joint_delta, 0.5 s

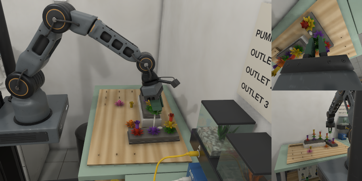R joints 12 28 94 -9 39 -159, 589 -128 168, 29 -16 -94, -46 -89 0, 13. Torso joints 521. Base. Camera 386 -848 613, 14 88 -45, 99 -14 3

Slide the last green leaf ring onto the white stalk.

R500506505498489503487
